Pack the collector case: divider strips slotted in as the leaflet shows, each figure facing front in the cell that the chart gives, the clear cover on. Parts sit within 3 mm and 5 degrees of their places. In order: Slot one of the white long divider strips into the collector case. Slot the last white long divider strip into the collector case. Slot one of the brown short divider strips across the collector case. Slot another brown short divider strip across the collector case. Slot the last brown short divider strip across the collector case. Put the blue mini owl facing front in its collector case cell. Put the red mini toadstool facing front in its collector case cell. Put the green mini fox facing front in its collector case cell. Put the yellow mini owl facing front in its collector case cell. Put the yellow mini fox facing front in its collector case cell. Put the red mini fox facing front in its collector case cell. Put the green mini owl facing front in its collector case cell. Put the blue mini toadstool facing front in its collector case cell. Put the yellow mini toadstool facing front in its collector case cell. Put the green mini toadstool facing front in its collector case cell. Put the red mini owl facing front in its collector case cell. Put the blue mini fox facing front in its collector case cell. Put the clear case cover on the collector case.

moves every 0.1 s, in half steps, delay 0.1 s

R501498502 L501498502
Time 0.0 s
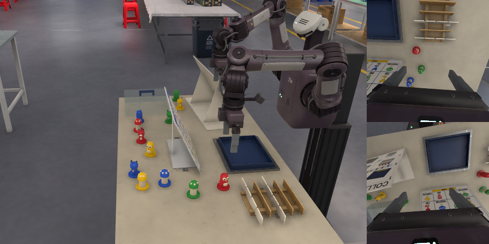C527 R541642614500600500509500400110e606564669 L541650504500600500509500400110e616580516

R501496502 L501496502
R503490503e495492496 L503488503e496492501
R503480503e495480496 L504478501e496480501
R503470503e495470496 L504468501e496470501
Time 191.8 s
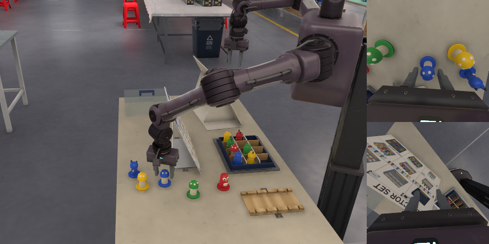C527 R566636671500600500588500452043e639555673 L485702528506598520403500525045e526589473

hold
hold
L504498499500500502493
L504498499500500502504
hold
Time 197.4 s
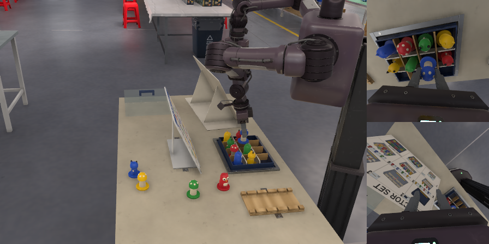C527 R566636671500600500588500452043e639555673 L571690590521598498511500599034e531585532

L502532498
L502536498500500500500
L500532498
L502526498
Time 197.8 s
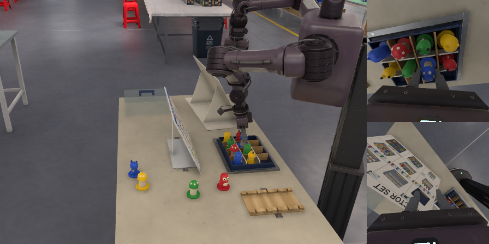C527 R566636671500600500588500452043e639555673 L572697590521598497511500599034e533590533

L502516498
L502510498
hold
hold
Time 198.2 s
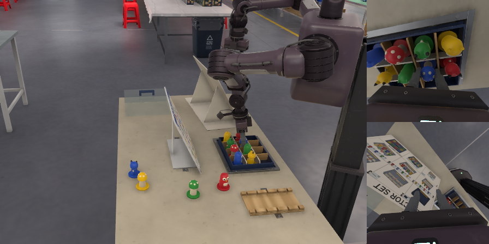C527 R566636671500600500588500452043e639555673 L572701590521598497511500599034e534592534

hold
L500498498
hold
hold
hold
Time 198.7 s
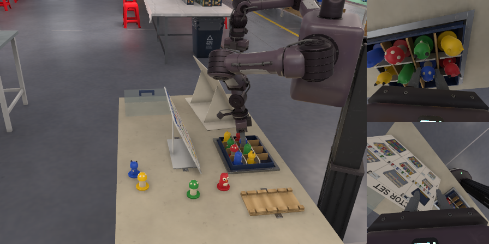C527 R566637672500600500588499452043e638555673 L572701590521598497511500599034e534592534

L502500498500500500511
hold
hold
hold
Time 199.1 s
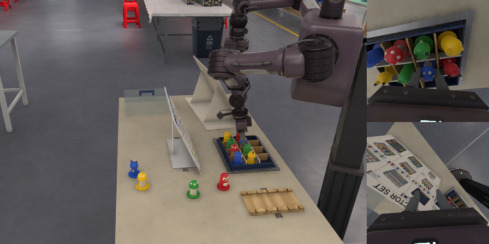C527 R566636671500600500588500452043e639555673 L572701590521598497511500599036e534592534

L502498498
hold
hold
L501498496
L501494496
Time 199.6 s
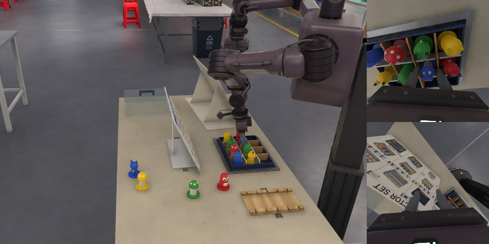C527 R566636671500600500588500452043e639555673 L572701590521598497511500599045e534592534

L501480496
L499462496500502500511
L496446491502504500500
L490436481502506502500
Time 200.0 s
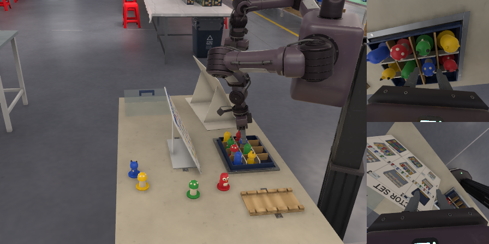C527 R566636671500600500588500452043e639555673 L571695590521598497512500599045e533590533

L477438462502510502500
L463446442502514502500
L449458424503514504500
Re494496499 L438468408503516504500e472452414
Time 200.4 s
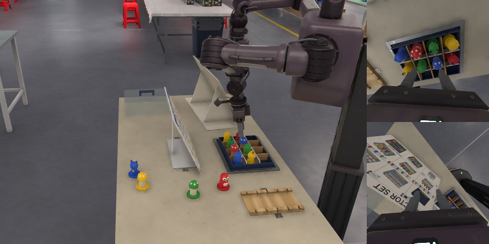C527 R566636671500600500588500452043e639555673 L565683580519598498520498598056e527580524

L434476398503518504500e478454406
L432480395503518504500e485456397
L429480393503518504500
L430480395503518504500
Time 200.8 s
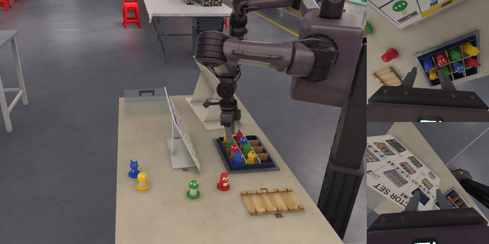C527 R566636671500600500588500452043e639555673 L549677558515599498533497594056e522570502

L428480395503518504500
L424480398503518504500e522486390
L419478405503520506500e529506393
L411478413501520506500e529510415
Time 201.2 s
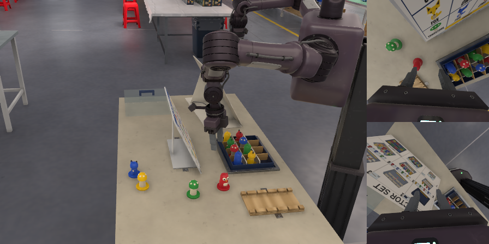C527 R566636671500600500588500452043e639555673 L533673535513599499546495588056e525564476

L401480427501520504500
L392480443501520504500
L385480460501520506500
L380480478503522506500
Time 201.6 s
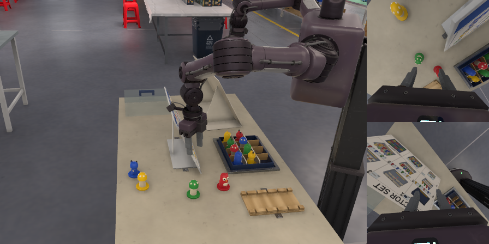C527 R566636671500600500588500452043e639555673 L509668520509600499559496580056e531564462

L376484491501522506500e479504542
L376492501501520506500
L387512507501520506500
L398532509501522506500e472536578
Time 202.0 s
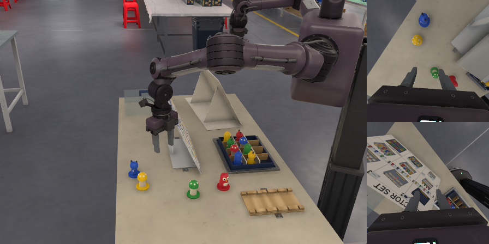C527 R566636671500600500588500452043e639555673 L482666519505600499572497570056e527564470

L420552507501522506500e477552573
L442564505501520506500e483560564
L466560502501516506500e492554546
L486550501501510504500e496544533
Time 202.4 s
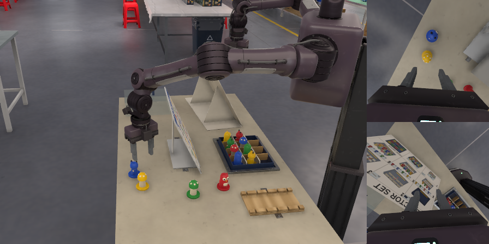C527 R566636671500600500588500452043e639555673 L465678520502600499582499558056e522574485

L496532501501506504500
L502516500
hold
hold
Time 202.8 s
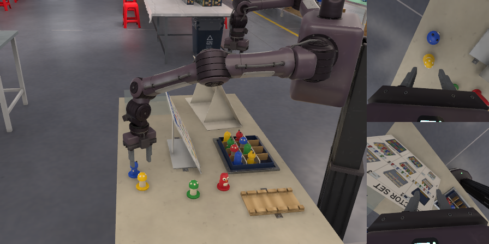C527 R566636671500600500588500452043e639555673 L463684521500600500584500554056e522579488

hold
hold
hold
hold
L504498499
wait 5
L504504497
L506510497
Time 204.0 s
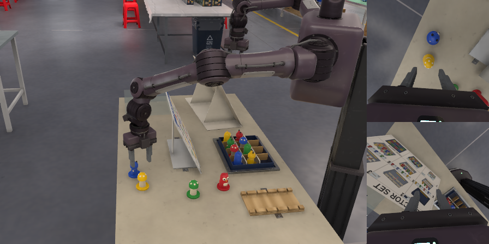C527 R566636671500600500588500452043e639555673 L463684521500600500584500554056e522580488

L506524497
L506538499
L506552499
L506560499502500500473
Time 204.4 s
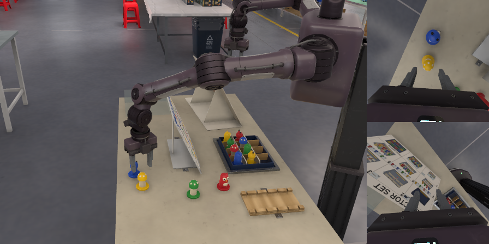C527 R566636671500600500588500452043e639555673 L464691521500600500584500554056e522583489

L504552499
L504538497
L504520497
L504508497
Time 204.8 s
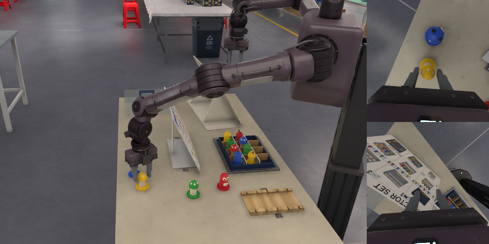C527 R566636671500600500588500452043e639555673 L464702521501600500584499554039e523591494

hold
hold
L504502499500500500492
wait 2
L504498497
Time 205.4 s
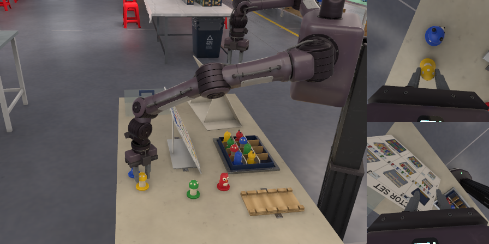C527 R566636671500600500588500452043e639555673 L464702521500600500584499555035e523592495

L504488497
L504466499
L504442497500498500500
L503420495
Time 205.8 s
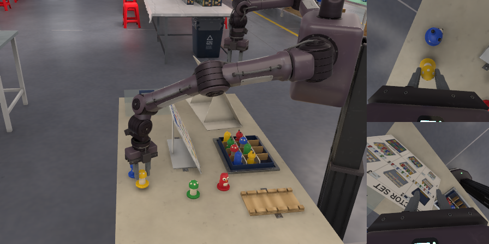C527 R566636671500600500588499452043e639555673 L464697521500600500584500555035e523589492

L504410497
L504422499
L504442497500498500500
L502466498
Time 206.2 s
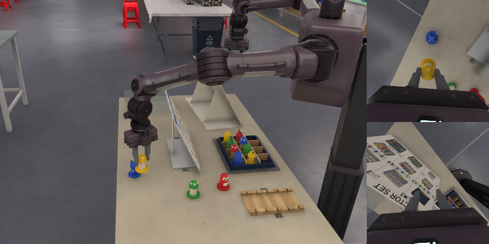C527 R566636671500600500588500452043e639555673 L464680521500600500583500555035e522578486

L502484498
hold
hold
hold
B500498503
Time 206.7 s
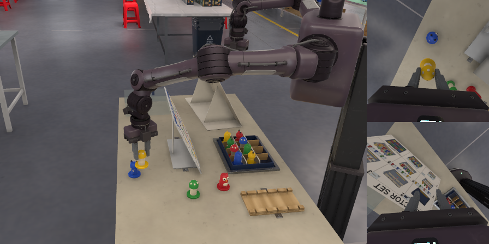C527 R566636671500600500588500452043e639555673 L464677521500600500583500556035e522575484

B499491510
L502498500 B497481521
B496470531
B496461540
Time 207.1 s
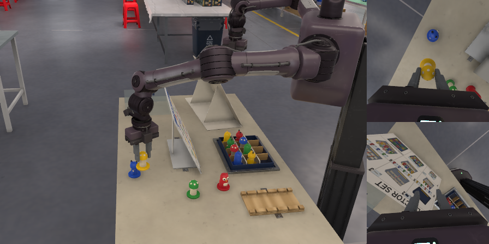C527 R563636672501600500589500455043e637555677 L467677518500600501581499559035e526575484

B495454548
B495449555
B495446559
B495444561
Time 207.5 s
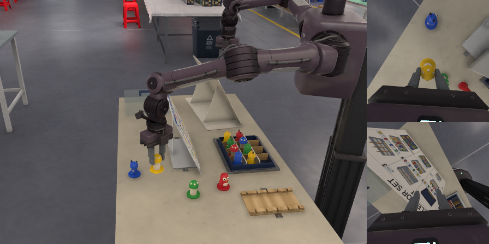C527 R555636679500600500595500468043e626555693 L481677513500600500572500570035e544575487

B495443561
B495445560
B495449556
B496454550
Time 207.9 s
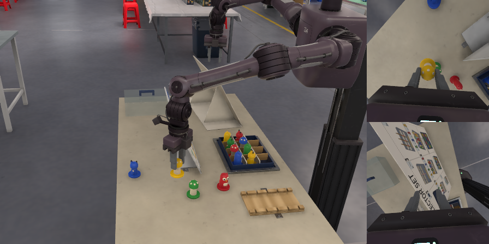C527 R540636685500600500599500487043e607555712 L500677508500600500557500582035e567576494

B496460543
B497468535
B497477525
B498487514
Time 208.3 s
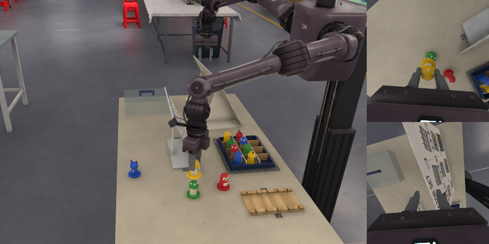C527 R530637687501600500600499501043e592555723 L513677506500600500546500589035e582576502

hold
hold
hold
hold
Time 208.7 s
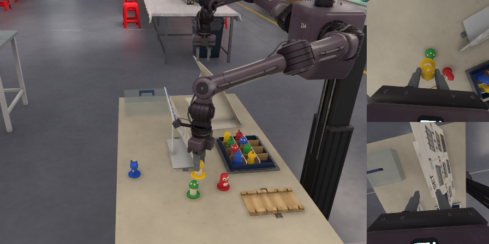C527 R528636687500600500600500503043e590555725 L516677506500600500543500590035e585576504

hold
hold
hold
hold
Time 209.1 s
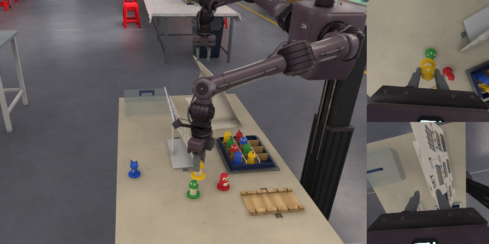C527 R528636687500600500600500503043e590555725 L516677506500600500543500590035e585575503

hold
L506498502
L509498510
L519496524
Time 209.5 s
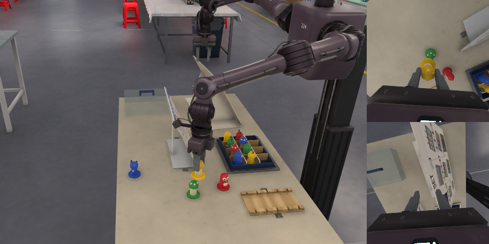C527 R528636687500600500600500503043e590555725 L516677506500600500543500590035e585575503

L530496541
L544496561
L557496578500498500500
L567494592
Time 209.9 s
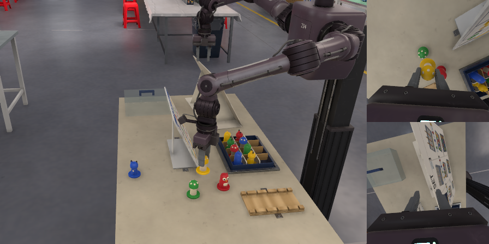C527 R528636687500600500600500503043e590555725 L522677515500600500543500590035e588574500

L572494600501498498500
L573494605
L573494605500498500500
Re493498495 L573494605e483502517
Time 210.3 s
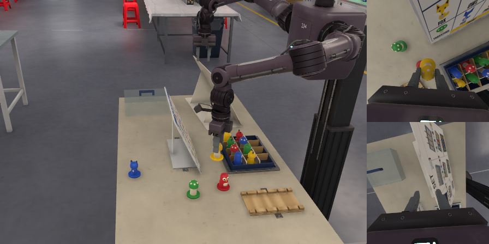C527 R528636687500600500600500503043e590555725 L537675537500600500542500591035e591574497

L573494605503498499500e475502527
L573494603
L573494603500498500500
L573494603500498500500
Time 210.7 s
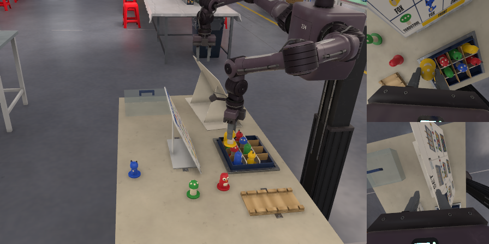C527 R528636687500600500600500503043e590556725 L553674561500600500541500591035e586575502

L573496603
L573498605500498500500e448496585
L570502600e452494598
L565514591500498500500e462512593
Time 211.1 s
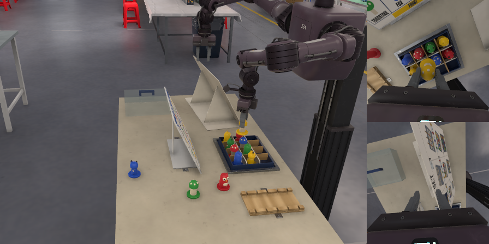C527 R528636687500600500600500503043e590555725 L569674585500600500539500592035e576577517

L560528581
L546544561503498499500
L532554541
L520550522500498500500
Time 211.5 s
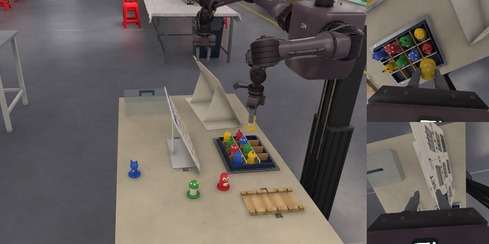C527 R528636688500600500600500503043e589555725 L581680603500600500538500592035e569582536

L511540510
L506524502
L502510501
hold
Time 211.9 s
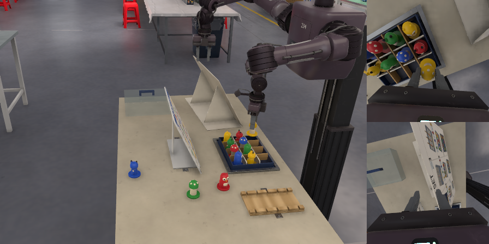C527 R528636687500600500600500503043e589555725 L584689607500600500537500593035e569589542

hold
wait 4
L501502496
L501506496502500501500
L501516498
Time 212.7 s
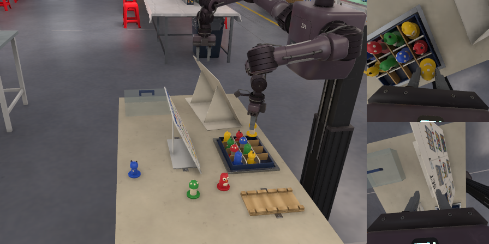C527 R528636687500600500600500503043e589555725 L583690607500600500538500593035e569589542

L501524498
L503528499
L503532499
L503530499
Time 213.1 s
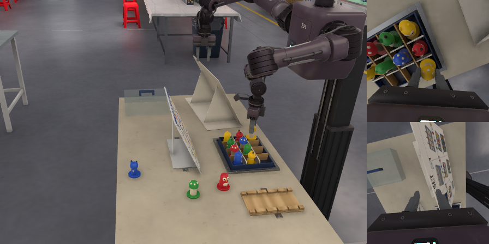C527 R528636687500600500600500503043e589555725 L583695606500600500538500593035e570592542

L501524498
L501516496
L503508499
hold
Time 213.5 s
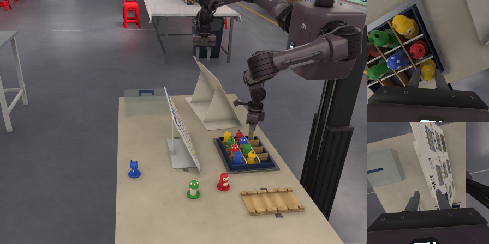C527 R528636687500600500600500503043e589555725 L583701606500600500538500593035e571595542

L503500499
hold
hold
L503500499500500500512
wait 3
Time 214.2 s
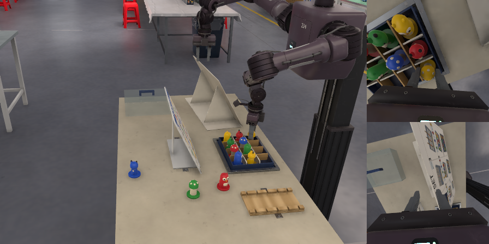C527 R528636687500600500600500503043e589555725 L583701606500600500538499593044e571596543

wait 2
L501496498
L501492498
L503482499
L503466499502498501500
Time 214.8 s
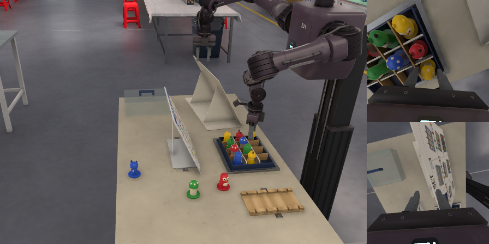C527 R528636687500600500600500503043e589555725 L583700606500600500538500593047e571595542

L498450493502496501509
L492440482500494500500
L478442467498492499500
L464454447500488500500
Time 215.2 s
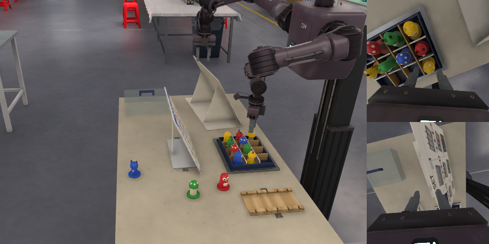C527 R528636687500600500600500503043e589555725 L582690605500600501535499594052e570590538

L448470426500486500500e515462429
L435486409500484500500e524466422
L428496398500484500500
L425500394500484500500
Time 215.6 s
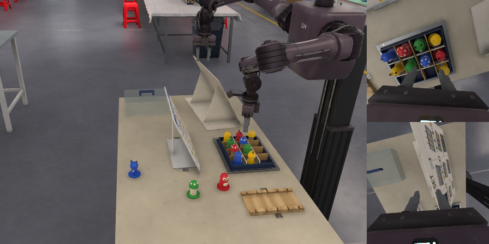C527 R528636687500600500600500503043e589555725 L571683589500600501525499597056e573581523

L424500394500482500500
L424500394500482500500
L424500394500482500500
L424500394499482502500
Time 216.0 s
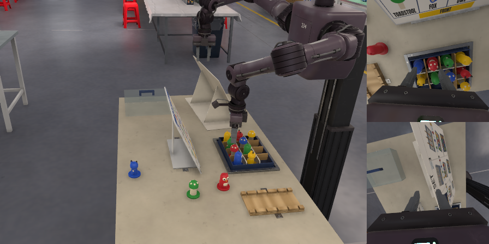C527 R528636687500600500600500503043e590555725 L553683566500600501512499599056e582578507

L424500394497484501500
L424500392498484499500e504494495
L424500392500482500500e501498503
L423498396499482502500e491502512
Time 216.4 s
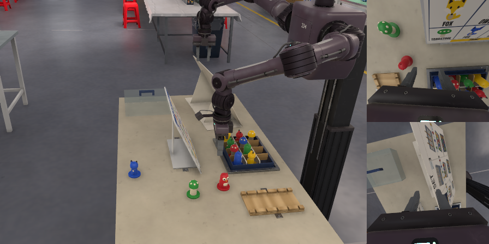C527 R528636687500600500600500503043e590555725 L536684542501600500498500600056e586576502

L428500400499484502500
L432498405499484502500
L447500423499488502500
L461500443499492502500
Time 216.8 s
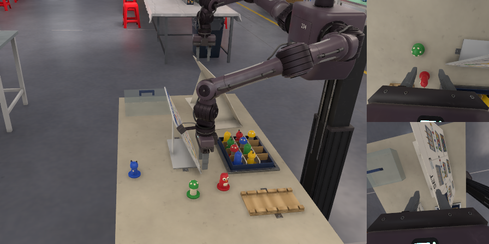C527 R528636687500600500600500503043e590555725 L519684519500600501485499599056e584578505

L475498463500494500500
L490498481
L498498493497498501500
hold
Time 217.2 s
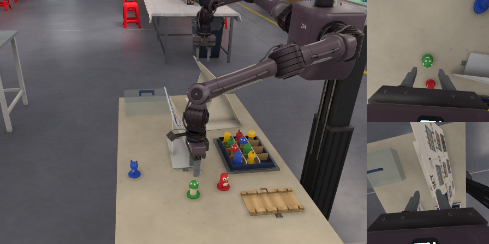C527 R528636687500600500600500503043e590555725 L512684510500600501481499598056e580580510

hold
hold
hold
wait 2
L504504499
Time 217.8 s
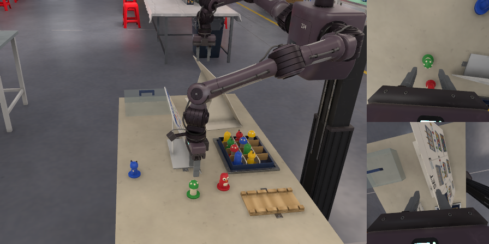C527 R528636687500600500600500503043e590555725 L512684510500600500480500598056e580580510

L504510499
L506524500
L506540502
L504556501500502500500
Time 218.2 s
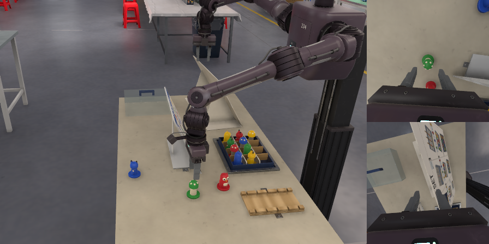C527 R528636687500600500600500503043e590555725 L513688510500600500480500598056e580582510

L504562501500502500473
L506552500
L504536499
L504520499
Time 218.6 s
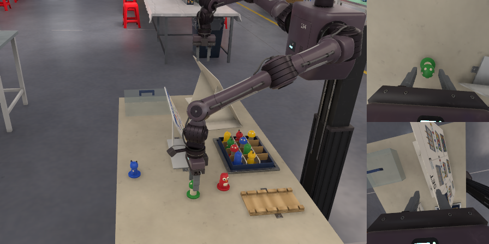C527 R528636687500600500600500503043e590555725 L513701511500600500481500598056e578591516

L504508499
hold
hold
hold
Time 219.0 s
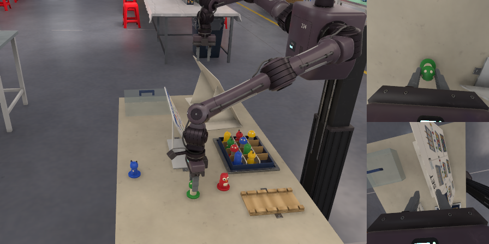C527 R528636687500600500600500503043e590555725 L513702511500600500481500598035e578593518

L504502499500500500492
hold
hold
L505496498
L506490500
